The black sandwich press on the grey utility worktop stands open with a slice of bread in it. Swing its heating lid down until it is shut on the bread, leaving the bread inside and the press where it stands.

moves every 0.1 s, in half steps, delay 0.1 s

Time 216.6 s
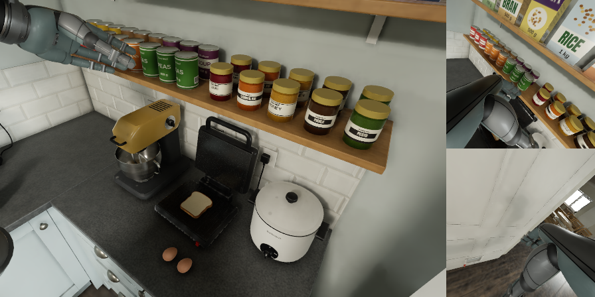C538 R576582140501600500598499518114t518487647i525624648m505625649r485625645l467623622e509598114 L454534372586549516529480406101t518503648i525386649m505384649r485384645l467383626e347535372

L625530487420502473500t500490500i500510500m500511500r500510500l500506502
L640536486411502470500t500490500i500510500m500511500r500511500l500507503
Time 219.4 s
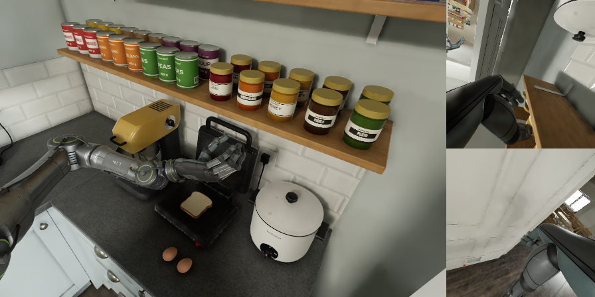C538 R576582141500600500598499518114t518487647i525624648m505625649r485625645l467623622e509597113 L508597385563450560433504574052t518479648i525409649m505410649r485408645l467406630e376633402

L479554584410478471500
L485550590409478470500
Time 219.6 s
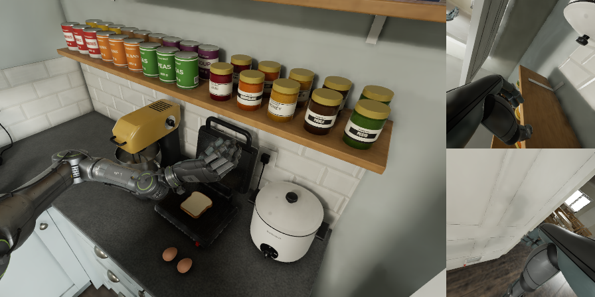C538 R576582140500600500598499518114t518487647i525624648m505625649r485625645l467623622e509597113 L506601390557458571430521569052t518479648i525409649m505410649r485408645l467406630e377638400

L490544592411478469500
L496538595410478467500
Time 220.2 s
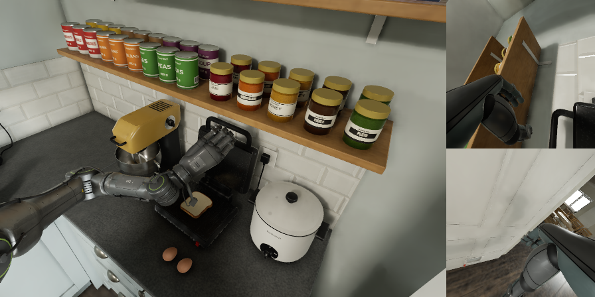C538 R576582140501600500598499518114t518487647i525624648m505625649r485625645l467623622e509598113 L504613413538508592435573521052t518479648i525409649m505410649r485408645l467406630e386650396

L519506590416476466500
L518500581421478467500
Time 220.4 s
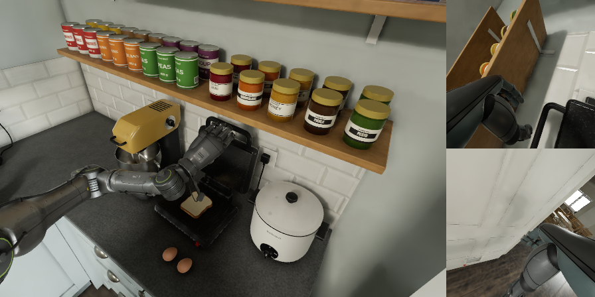C538 R576582140501600500598499518114t518487647i525624648m505625649r485625645l467623622e509598113 L505616420534526590441581499052t518479648i525409649m505410649r485408645l467406630e391648397

L516496568430478472500
L510492553444482476500
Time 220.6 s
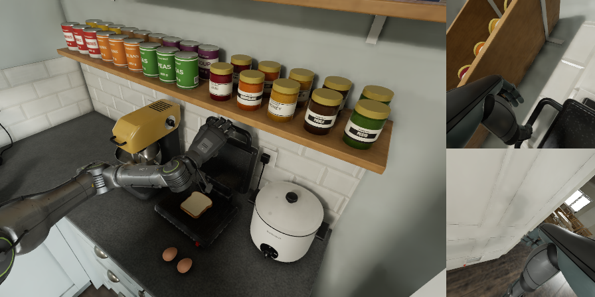C538 R576582141501600500598499518114t518487647i525624648m505625649r485625645l467623622e509598113 L507618428532546583451583473052t518479648i525409649m505410649r485408645l467406630e398643399

L506490537458486482500
L503490523473490487500
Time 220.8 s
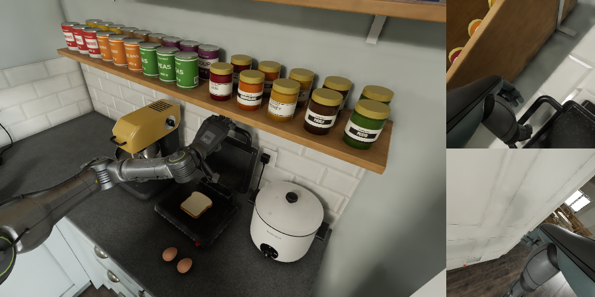C538 R576582141501600500598499518114t518487647i525624648m505625649r485625645l467623622e509597113 L508618431531554578457581461052t518479648i525409649m505410649r485408645l467406630e400641400

hold
L498494505
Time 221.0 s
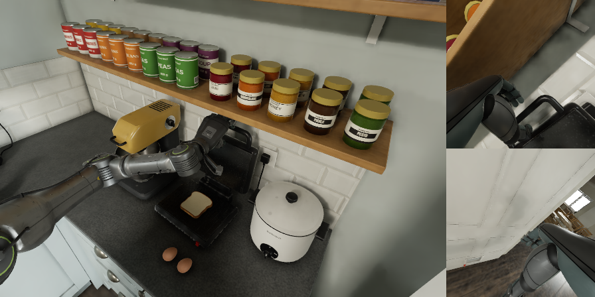C538 R576582141501600500598499518114t518487647i525624648m505625649r485625645l467623622e509597113 L508618433532560574462579452052t518479648i525409649m505410649r485408645l467406630e402638400

hold
hold
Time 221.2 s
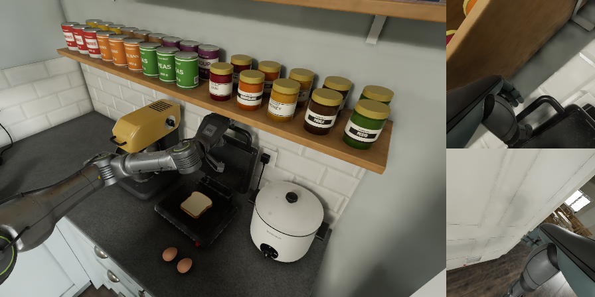C538 R576582140501600500598499518114t518487647i525624648m505625649r485625645l467623622e509597113 L508618434531561573463578450052t518479648i525409649m505410649r485408645l467406630e403638401

hold
hold
hold
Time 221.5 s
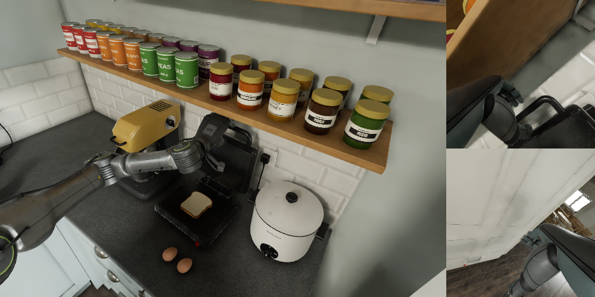C538 R576582140500600500598499518114t518487647i525624648m505625649r485625645l467623622e509597113 L509618434531561573463578450052t518479648i525409649m505410649r485408645l467406630e403638401

L495496498
L495494498
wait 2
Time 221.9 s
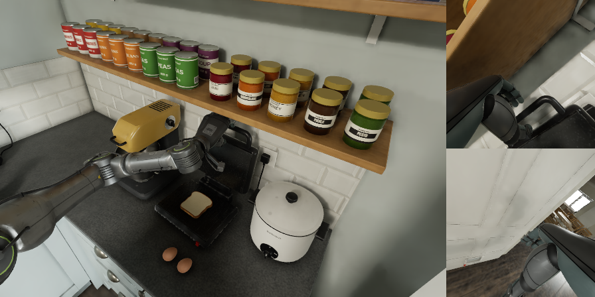C538 R576582140500600500598499518114t518487647i525624648m505625649r485625645l467623622e509597113 L508618434531561573463578450052t518479648i525409649m505410649r485408645l467406630e403638401

hold
L495496507
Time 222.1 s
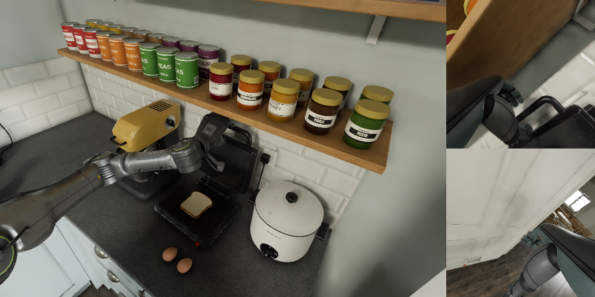C538 R576582140500600500598499518114t518487647i525624648m505625649r485625645l467623622e509597113 L508618434531561573463578450052t518479648i525409649m505410649r485408645l467406630e403637401

L493496520
L490498540497502499500
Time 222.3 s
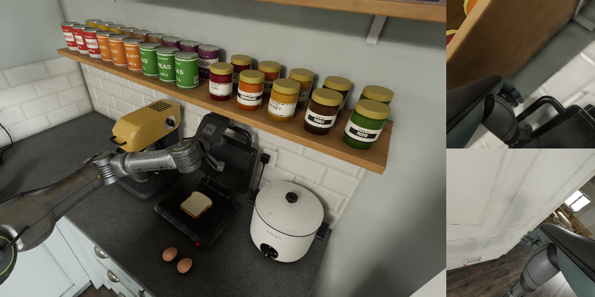C538 R576582140500600500598499518114t518487647i525624648m505625649r485625645l467623622e509597113 L508617435531561573463578450052t518479648i525409649m505410649r485408645l467406630e402636401

L486500555t500498500i500503500m500502500r500502500l500502500
L487502568497504499500t500495500i500506500m500505500r500505500l500505500
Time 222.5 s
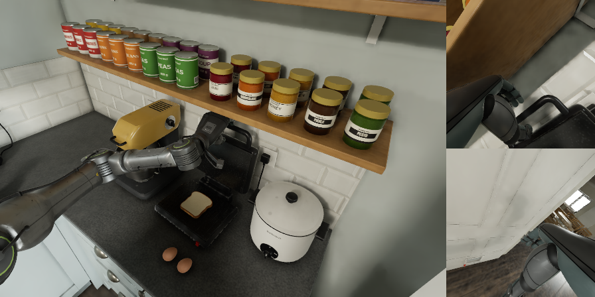C538 R576582140500600500598499518114t518487647i525624648m505625649r485625645l467623622e509597113 L508617437531562572463578450052t518479648i525410649m505410649r485409645l467406630e401635402

L491508575497504499500t500492500i500509500m500508500r500508500l500508500
L498516576497504499500t500490500i500510500m500510500r500510500l500510500
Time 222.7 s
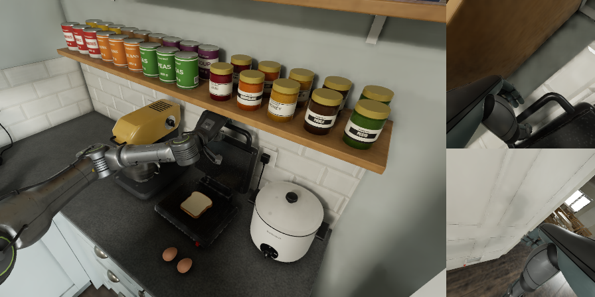C538 R576582141500600500598499518114t518487647i525624648m505625649r485625645l467623622e509597113 L507618443532562571463578449045t518476648i525414649m505413649r485412645l467410630e398631403

L505522572t500489500i500511500m500511500r500511500l500510500
L511526562499502498500t500490500i500511500m500511500r500511500l500511500
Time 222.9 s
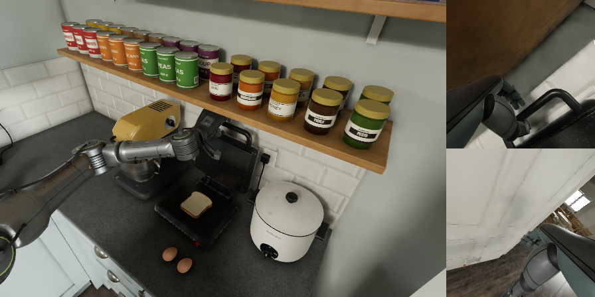C538 R576582141501600500598499518114t518487647i525624648m505625649r485625645l467623622e509597113 L507619449533563571462577449032t518469648i525420650m505420649r485419645l467416630e395628404

L513528550t500490500i500506500m500505500
L510526536t500497500i500501499m500500499r500505500l500505500
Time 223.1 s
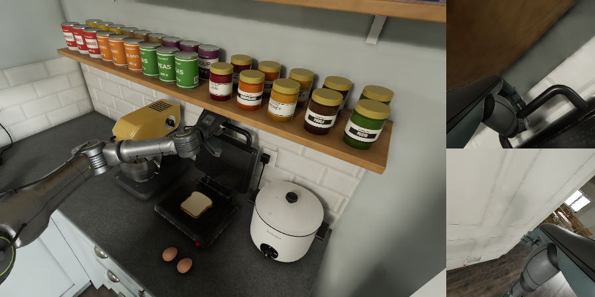C538 R576582140501600500598499518114t518487647i525624648m505625649r485625645l467623622e509597113 L508621454533563570462577449020t518463648i525425650m505426650r485426645l467423630e395628404

L509524525t500497499i500506499m500503499l500505500
Lt501486495i500511497m500506498r500504499l500506500
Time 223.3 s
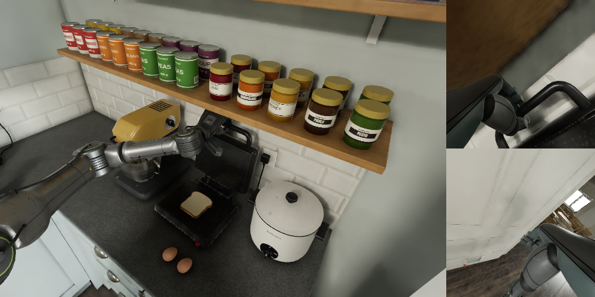C538 R576582140500600500598499518114t518487647i525624648m505625649r485625645l467623622e509597113 L509623457534563570462577449017t518461648i525427649m505426649r485426646l467426630e395630404

Lt502476491i499516495m500509498r500506498l500501500
L498500501t502475489i499515494m500508497l501502499
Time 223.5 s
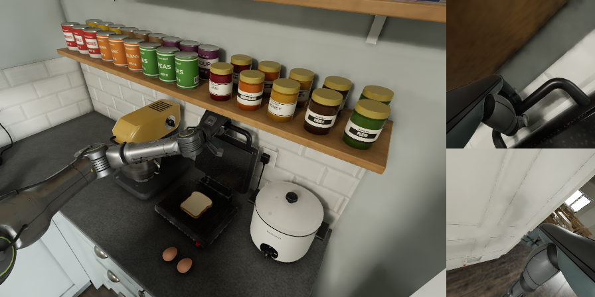C538 R576582141500600500598499518114t518487647i525624648m505625649r485625645l467623622e509598113 L510624458533563570462577449006t519455646i525434648m505430648r485427645l466428630e396631403

Lt502479491i499511496m500505498r501505498l501504499
Lt502482493i500509497m500503499r501505498l501504499
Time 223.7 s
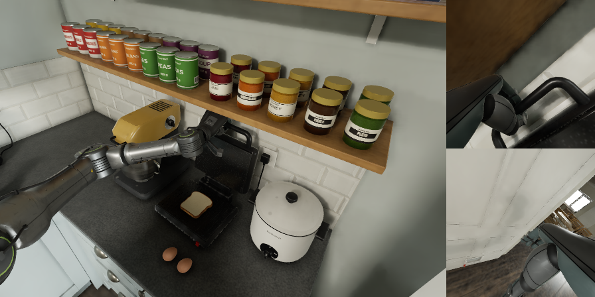C538 R576582141500600500598499518114t518487647i525624648m505625649r485625645l467623622e509598113 L510625458533563570462577449000t519452645i525436647m505433647r485428645l467427630e396632403

Lt501484494i500508497m500501500
L496496497t501486495i500506498r500504499
L489494488500500496500t501488496i499504498m500499500r500503499
L480492475502500495500t500490497i499503499l501503500
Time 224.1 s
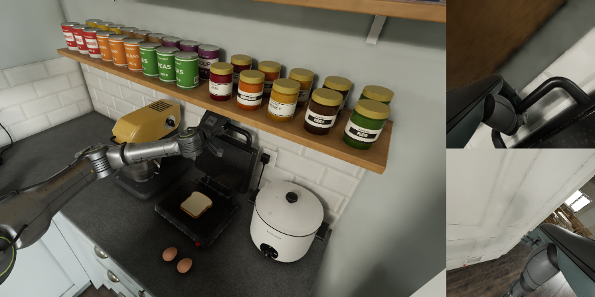C538 R576582141500600500598499518114t518487647i525624648m505625649r485625645l467623622e509597113 L510625458533563571462577450000t519453646i525437647m505434647r485428645l467428630e396632403

L463490452502502492500t500492497
L445488432504504491500t500493497i500503499
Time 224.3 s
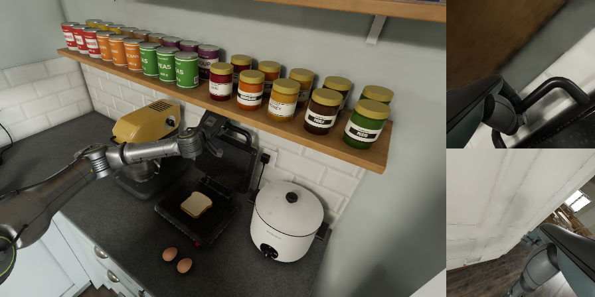C538 R576582141500600500598500518114t518487647i525624648m505625649r485625645l467623622e509597113 L509624457534562571462578450002t519453646i525436648m505433647r485428645l467427630e394631404

L429492411505506488500t500492498i500504499m500501500
L417498397507506487500t500494498i500503499r500502499l501503499
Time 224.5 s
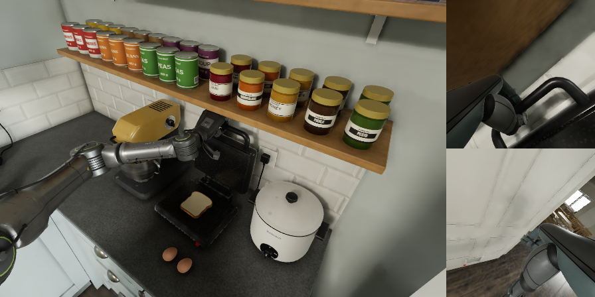C538 R576582141500600500598500518114t518487647i525624648m505625649r485625645l467623622e509597113 L506624453535560572463579451002t519454646i525436648m505432647r485428645l467427630e391629404

L413508388507508487500t500498500i500501500r500500501l500501500
L412518386507508487500t500501500i500499500m500499500r500499500l500499500
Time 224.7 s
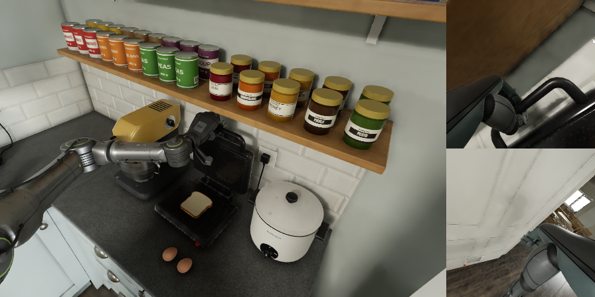C538 R576582140500600500598499518114t518487647i525624648m505625649r485625645l467623622e509597113 L499623444539556573465582455001t519454646i525436648m505433647r485429644l467427630e380622405

L412528386506510486500m500498500r500498500
L413536388506510486500t500501500i500498500m500498500r500498500
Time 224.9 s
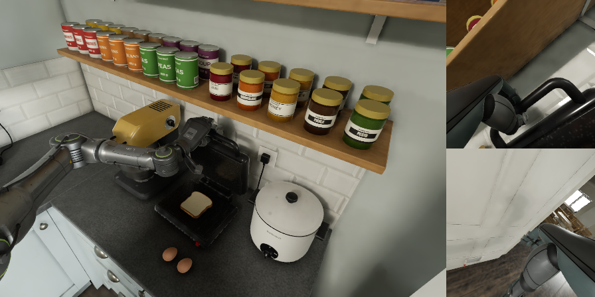C538 R576582140500600500598499518114t518487647i525624648m505625649r485625645l467623622e509597113 L494624437542554573467584457002t519454646i525436648m505433647r485429645l466426631e377620405

L414544390504512486500t500501500i500498500m500498500r500498500l500499500
L413550392505514488500t500503500i500496500m500496500r500496500l500497500
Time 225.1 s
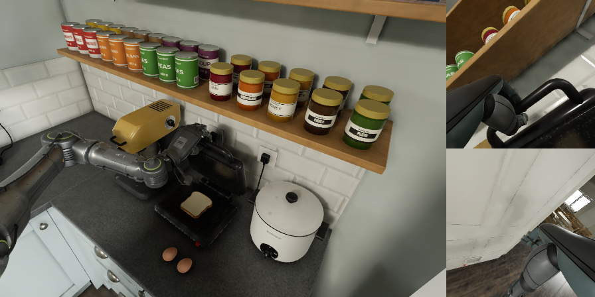C538 R576582140500600500598500518114t518487647i525624648m505625649r485625645l467623622e509598113 L486627427547550573469586460005t518455646i525435648m505431647r485427645l467426630e369620404

L417560397503514489500t500509501i500490501m500492501r500493500l500492500
L420570402502516490500t500515501i500486501m500489501r500491500l501491500
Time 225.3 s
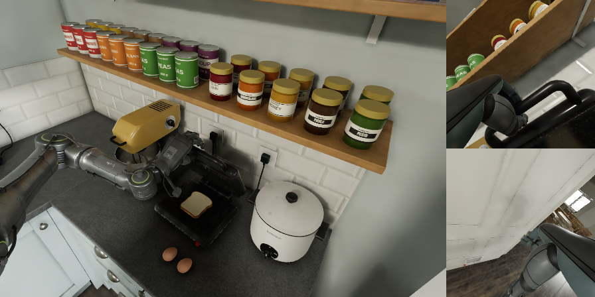C538 R576582141500600500598500518114t518487647i525624648m505625649r485625645l467623622e509597113 L480631418551548572471588462011t518459647i525432648m505429647r485425645l467424630e363624402

L426582408500514491500t500519500i500485501m500488501r500490500l501490500
L431592414499514494500t500520500i500486501m500488501r500490500l500489499
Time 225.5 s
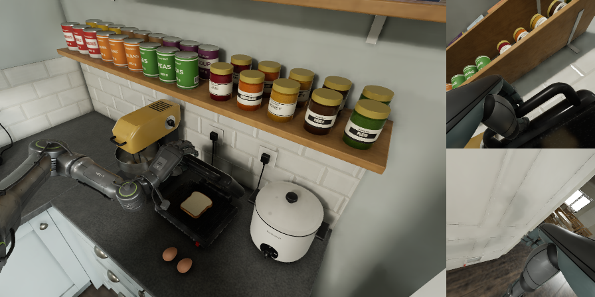C538 R576582140500600500598500518114t518487647i525624648m505625649r485625645l467623622e509597113 L476635413554546570471589464025t518466647i525425648m505423648r485420645l467418631e359628400

L438600422496514497500t500519499i500488501m500488501r500490500l500489499
L443608428495512498500t500516498i500489500m500488500r500490500l500490500
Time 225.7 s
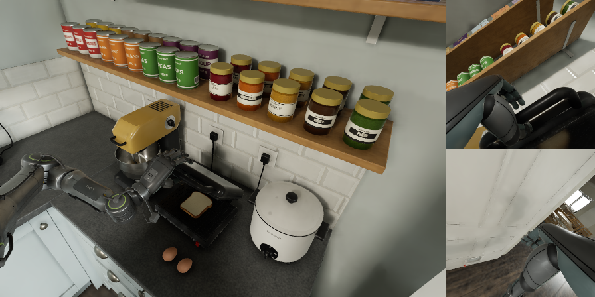C538 R576582140500600500598500518114t518487647i525624648m505625649r485625645l467623622e509597113 L470644404558545568472589465054t519485647i525413649m505413649r485412645l467410630e348645389

L450614436494512501500t499513498i500489500m500489500r500489500l500490500
L454620443492510502500t499510499i500489500m500490500r500490500l501494501
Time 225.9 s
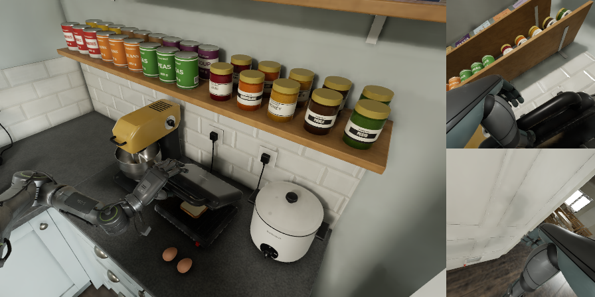C538 R576582141500600500598500518114t518487647i525624648m505625649r485625645l467623622e509598114 L466652399560546565471589464073t519496646i525406649m505406649r485405645l467403630e341656379

L463624452491508505500t501503500i500493500
L470624461489506506500t500497501l500498500
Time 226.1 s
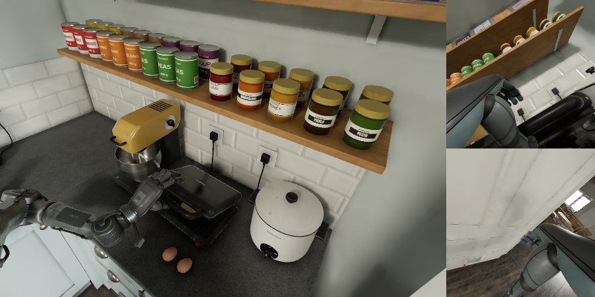C538 R576582141500600500598500518114t518487647i525624648m505625649r485625645l467623622e509598114 L463659395561547564470588464084t518502645i525401649m505401649r485400645l468398630e338661373

L479616470490506507500t499494501l499497499
L485604481490504507500t499492501
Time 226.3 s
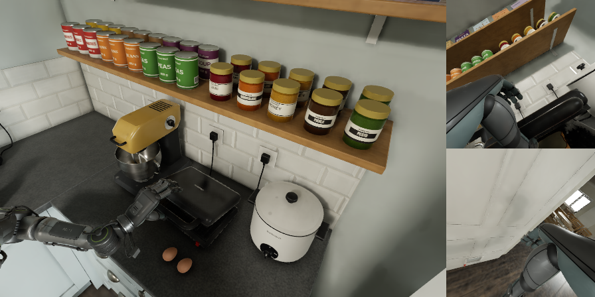C538 R576582140500600500598499518114t518487647i525624648m505625649r485625645l467623622e509598114 L461668392562549562469587463088t519503646i525398649m505398649r485397645l468398631e334669362

L491588487490504507500t499492501
L494574494t499492501
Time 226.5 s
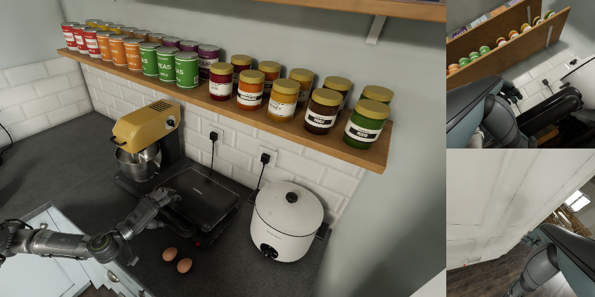C538 R576582140500600500598500518114t518487647i525624648m505625649r485625645l467623622e509598114 L460679390561551560467586461083t518498647i525398649m505398649r485397645l467395630e331675351

L496558497494502506500t500493501
L497544499495502503500t500494501
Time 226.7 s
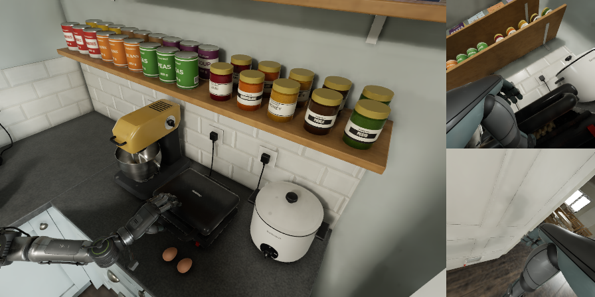C538 R576582140500600500598500518114t518487647i525624648m505625649r485625645l467623622e509598114 L459683390561553559465585460081t517496647i525398649m505398649r485397645l467395630e331676350

L498528501495502503500t500495501
Lt500499500
